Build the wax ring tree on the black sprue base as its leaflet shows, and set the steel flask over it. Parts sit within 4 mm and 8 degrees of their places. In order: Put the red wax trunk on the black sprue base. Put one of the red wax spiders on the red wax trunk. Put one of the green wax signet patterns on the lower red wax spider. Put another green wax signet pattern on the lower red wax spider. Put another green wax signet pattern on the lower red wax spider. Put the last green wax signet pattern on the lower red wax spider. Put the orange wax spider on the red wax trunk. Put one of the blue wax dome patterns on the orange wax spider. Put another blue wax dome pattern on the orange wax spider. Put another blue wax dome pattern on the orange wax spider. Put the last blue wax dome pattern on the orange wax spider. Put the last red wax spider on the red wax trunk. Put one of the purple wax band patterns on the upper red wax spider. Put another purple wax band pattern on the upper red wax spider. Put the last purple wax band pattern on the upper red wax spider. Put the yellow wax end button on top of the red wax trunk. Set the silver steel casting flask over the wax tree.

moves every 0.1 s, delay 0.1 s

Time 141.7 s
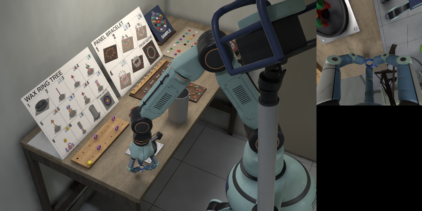C541 R492780490499600501522501402020t500481631i516509632m485509632e549652494

R501449500501500500500
R501454503507499502500
R503462506514499503500
R504480508520499504500
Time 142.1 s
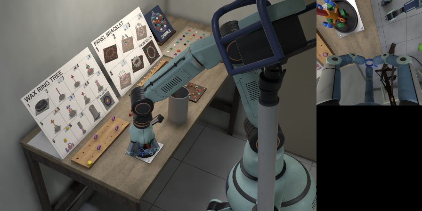C541 R492758491498600505523505403020t500481631i516509632m485509632e563645494

R504496509524499505500
R504503509526498505500
R504504510526498506500
R505505510526498506500
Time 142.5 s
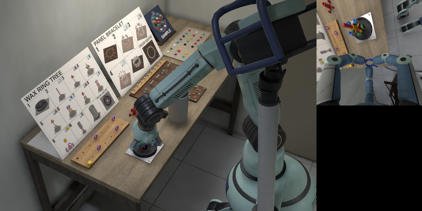C541 R494753496490592537523538411020t500481631i516509632m485509632e566644492

R505505510525499506500
R504505511526499505500
R504505511526499505500
R504506510526499505500
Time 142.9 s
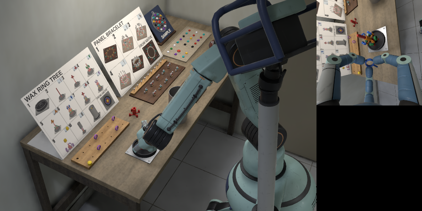C541 R495754501482571568520571432020t500481631i516509632m485509632e559647486

R505506511526499505500
R504506512526499505500
R505506512525500505500
R505509509524500505500
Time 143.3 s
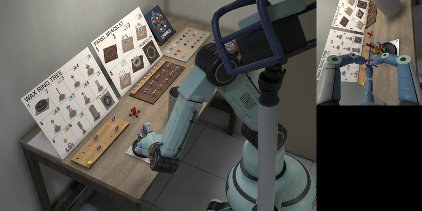C541 R497756507476539589515592464020t500481631i516509632m485509632e545655476

R505512505521499504500
R504517501513500502500
R502522499
R500521503501500500500
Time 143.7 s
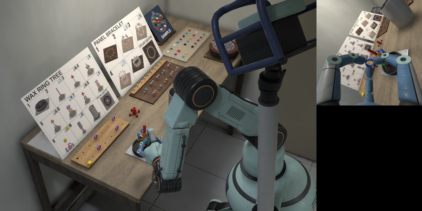C541 R498760509474511596510599491020t500481631i516509632m485509632e531670468

R499516507
R499509506500500500500
hold
hold
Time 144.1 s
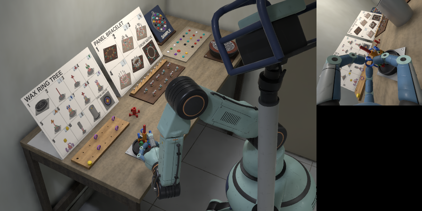C541 R498766511474510596509599493020t500481631i516509632m485509632e525676467

hold
hold
R497501507
R495502513501500500500
R494502516501500501500
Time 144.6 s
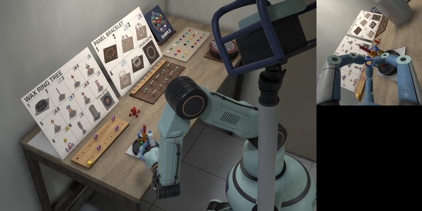C541 R498767512474510596509599493020t500481631i516509632m485509632e525676468

R494502516
R495502516501500500500
R496502515501500500500
R497502509
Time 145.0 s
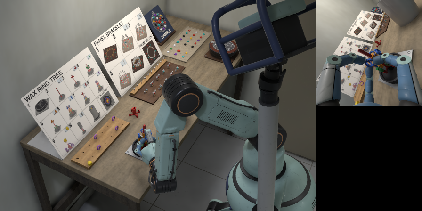C541 R495767518474509596509599493020t500481631i516509632m485509632e523678472

hold
hold
hold
hold
hold
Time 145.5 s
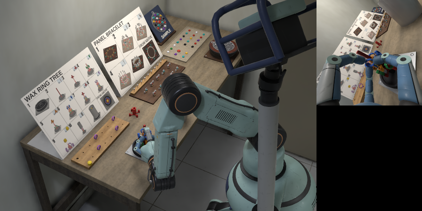C541 R495768521474508596509599494020t500481631i516509632m485509632e522678474

R500502499
R500504498
R500505499
R500505500
R500506500
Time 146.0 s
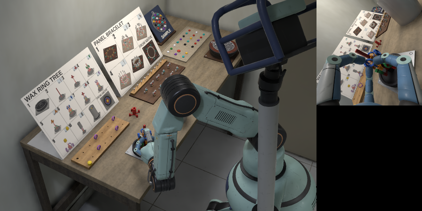C541 R494769521474508596509599494020t500481631i516509632m485509632e521679473

R500505500
R500503500
hold
hold
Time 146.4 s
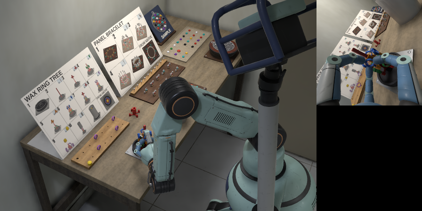C541 R494771521474508596509599494020t500481631i516509632m485509632e520681473

hold
hold
hold
R500501500
R500502500
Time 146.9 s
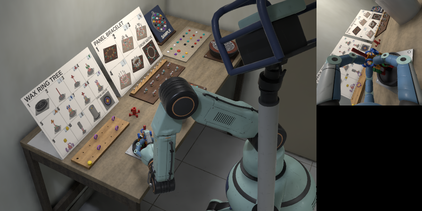C541 R494771521474508596509599494020t500481631i516509632m485509632e520681473

hold
hold
hold
hold
Rt500500501
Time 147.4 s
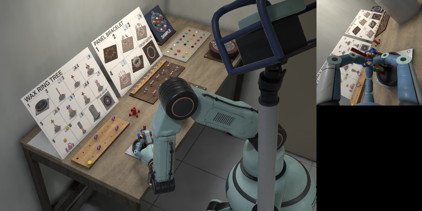C541 R494772521474508596509599494020t500481631i516509632m485509632e520682473

Rt500499501i501501500m499501500
Rt500498501i503502501m497502501
Rt500497501m496502501
Rt500498500
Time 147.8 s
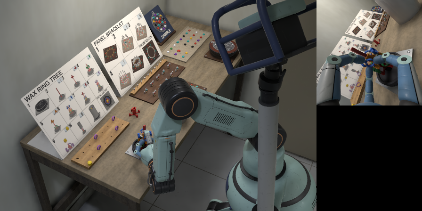C541 R494772521474508596509599494024t500480632i517510632m483510632e520682473

Rm498501500
hold
hold
hold
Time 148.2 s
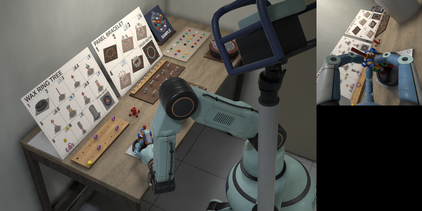C541 R494772521474508596509599494027t500478632i519511633m481511633e520682473

R501500495
R503500489
R504500486
R504499486
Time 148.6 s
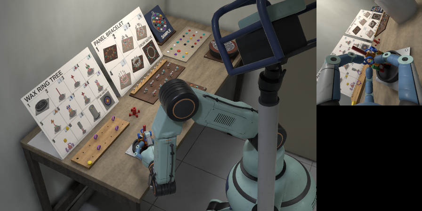C541 R495772518474508596509599494027t500478632i519511633m481511633e520682471

R504495487
R504491489499500499500
R504489491
R503487493499500500500
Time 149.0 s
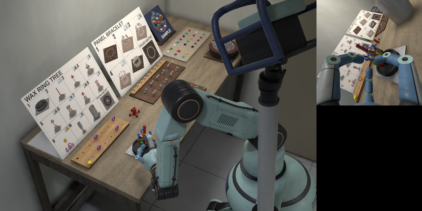C541 R497770513474508596509599494027t500478632i519511633m481511633e523680467

R502486492
R503485491
R502482496
R499478501498501500500
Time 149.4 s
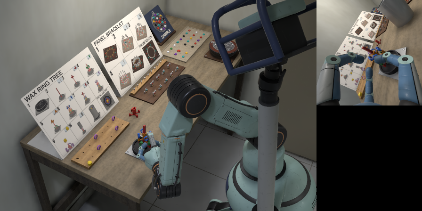C541 R498763509474509596509599493027t500478632i519511633m481511633e527674466

R497480501491501498500
R496486497483500497500
R495490492478500496500
R495493489475500495500
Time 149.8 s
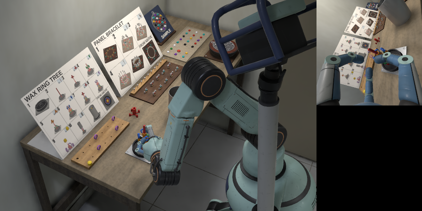C541 R497756509475527593512596476028t500478632i519511633m481511633e537662472

R495494488474501495500
R495494489474501495500
R495495489474501495500
R495495489474501495500
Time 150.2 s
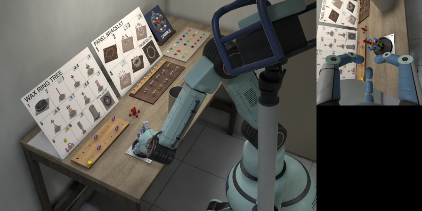C541 R495755503480561577519579442028t500478632i519511633m481511633e553650482

R496495489474501494500
R496495490474501494500
R495495490475501495500
R495496490475502494500
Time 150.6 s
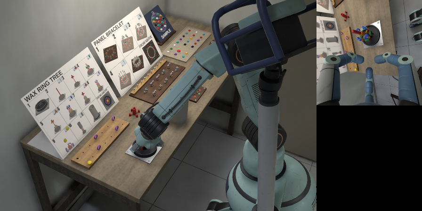C541 R494754498487587548522550416028t500478632i519511633m481511633e564645489

R495497490474502494500
R495500490475501494500
R496514492478501495500
R496527493481501495500
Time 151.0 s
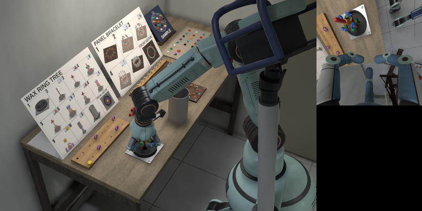C541 R492754492496599514523515404028t500478632i519511633m481511633e566644493

R497521496489501497500
R499508499
hold
hold
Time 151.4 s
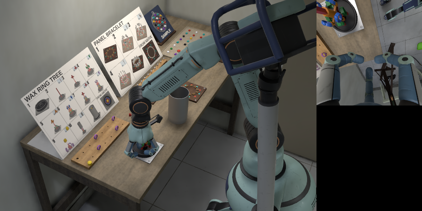C541 R491761490500600501522501402028t500478632i519511633m481511633e560646495

hold
hold
Rt500497502i502501502m498501502
Rt500485511i513508511m487507511
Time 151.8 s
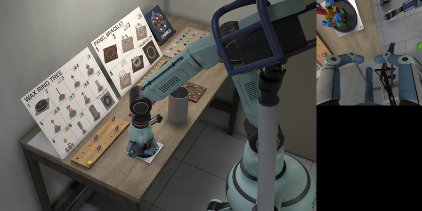C541 R491761490499600501522501402028t500478632i519511633m481511633e560646495

Rt500468516i532519516m468518516
Rt500454512i544526511m456525511
Rt500460503i538522502m462522502
Rt500474498
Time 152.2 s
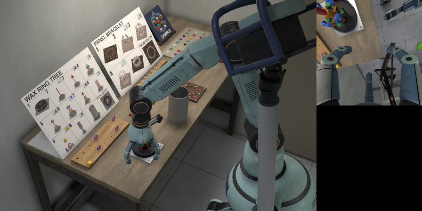C541 R491761490499600501522501402113t500437650i556533650m443532650e560646495

Rt500487498
hold
hold
R500493505t500513500i490494500m511494500
R499485512t500512500
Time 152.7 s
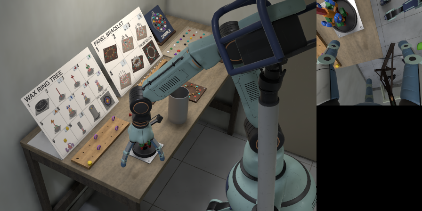C541 R491761490499600501522501402142t500418647i570541647m429541647e560646495

R498479522500505500500t500510499i491494500m510495500
R497479529500512500500t500506499i491495499m509495499
R496485534500521500500t500506500i491494500m510494500
R496493535500528500500t500505500i490494500m510494500
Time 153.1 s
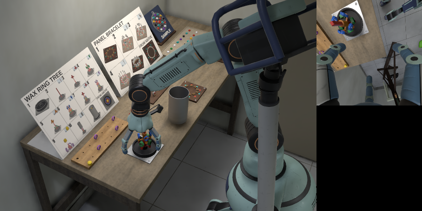C541 R491753499499600501514501401118t500432647i558533647m443533647e564645496

R496498535500531500500t500506500i490494500m510494500
R496500534500532500500t500507500i490494500m510494500
R497500535500532500500t500508500i490494500m510494500
R497500533500531500500t500509500i490494500m510494500
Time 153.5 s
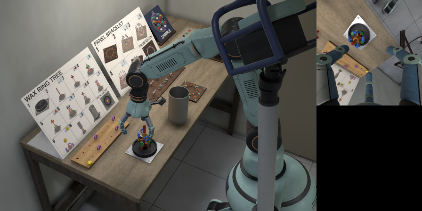C541 R489751513500600500470500405093t500440647i545526647m455526647e563646499

R497500528500526500500t500509500i490494500m510494500
R497500521501519501500t500509500i489494500m511494500
R499500511501510501500t500511500i489494500m511494500
Rt500512500i489494500m511494500
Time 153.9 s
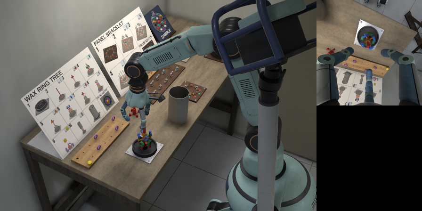C541 R487751526500600500436500423067t500451647i533519647m467519647e560647503

Rt500512500i490495500m509495500
Rt500513500i495497500m505497500
Rt500513500i496498500m503498500
Rt500502499i496497499m504498499
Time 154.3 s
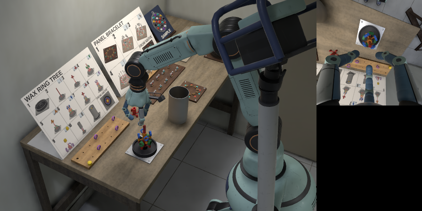C541 R487751526499600501434500425039t500467647i522513647m479512647e560647503

Rt500504498i492495497m508495497
R500500501500501500500t500503499i498499499m502499499
R500501503499508499500t500504501i497499501m502499501
R501503507498516499500t500510501i494497502m506497502
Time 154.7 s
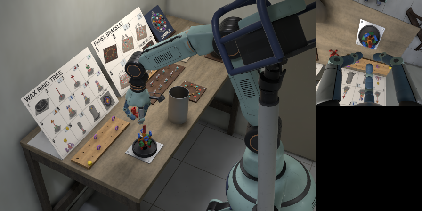C541 R487751526499600501433500425026t500474646i516509645m484509645e560647503

R502505512497527499500t500511501i497498501m503499501
R503507517496536498500t500511500i495497500m505497500
R503510519495542497500
R503514518496543497500t500503498i493496497m506496497
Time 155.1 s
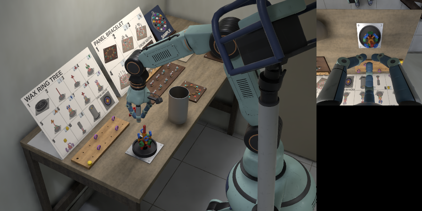C541 R488753531501600497410499456013t500486647i512507647m487508647e558649505

R503521515497541496500t500501500i499499500m502499500
R502526512497535496500
R501525506498523497500i502501501m499501501
R501522501499513499500
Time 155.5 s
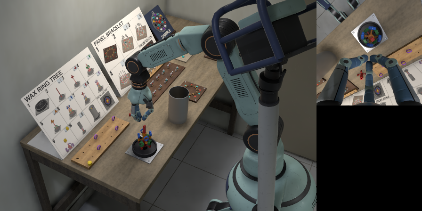C541 R489762537503599490401504514006t500489647i509505647m491505647e553653511

R502518497
R502514495500501500500
R501509495
R500503496
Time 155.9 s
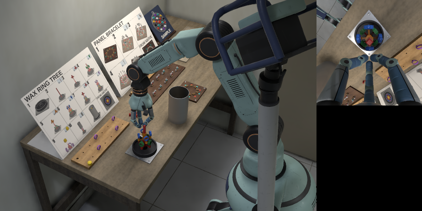C541 R490770537503599489403506525007t500489647i510506647m490506647e549655512

R501500496
R502500496
R501500497
R500500497
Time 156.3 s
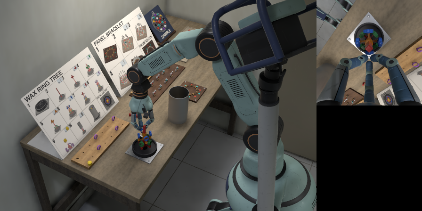C541 R490771535503599489403506525007t500489647i510506647m490506647e549655512

hold
hold
hold
hold
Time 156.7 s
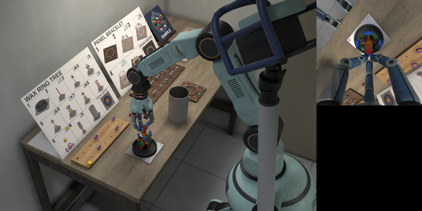C541 R490771534503599489403506525007t500489647i510506647m490506647e550654512

hold
R499495506
R498489510500499500500t500494500i505503500m495503500
R498483508502493501500t500488500i510506500m490506500
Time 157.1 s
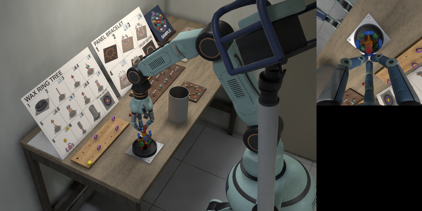C541 R490770535503599489403506525007t500489647i510506647m490506647e550654512

R500479501503484502500
R502476493505475503500
R503477488507470504500
R503482489506473503500
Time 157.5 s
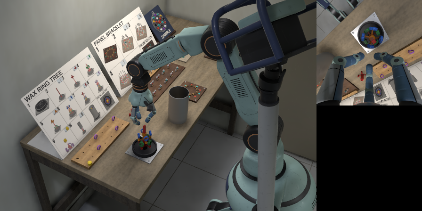C541 R490761536502600494400502503028t500477647i519511647m481511647e554651509

R503488492504481501500
R501495496502490500500
hold
hold
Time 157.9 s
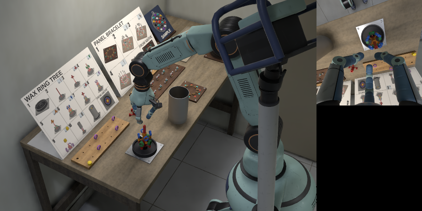C541 R491756533499600500404500474030t500477647i520512647m480512647e560648505

hold
R498503508500498500500
R496507518500495500500
R493512530500490500500
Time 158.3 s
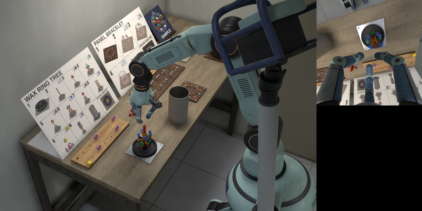C541 R491756534500600500404500472030t500477647i520512647m480512647e559648505

R491516538501487500500
R489518544501485500500
R488519547501484500500
R488519549501483500500
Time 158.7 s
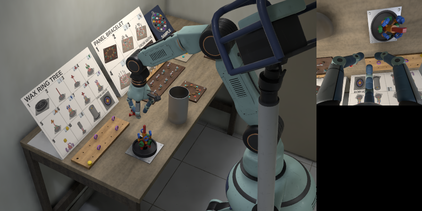C541 R487762549500600500411500455030t500477647i520512647m480512647e551654513

R489519548501483500500
R489519545501484500500
R490517541501486500500
R492513532501489501500
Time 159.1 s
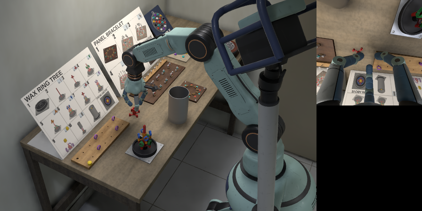C541 R482771569500600500424500435030t500477647i520512647m480512647e542665525

R494508522501493501500
R497504511
R499501502501499500500
hold
